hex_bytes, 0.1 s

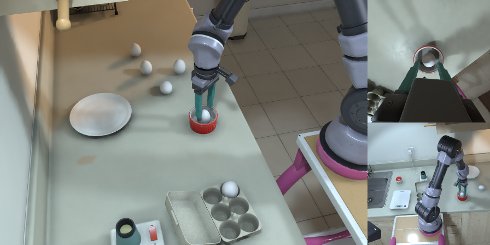R 57 774 806, 0 100 0, 63 0 78, 48. Camera 847, -1 72 69, 100 1 0

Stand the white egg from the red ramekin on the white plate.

7FF80085E800800800666
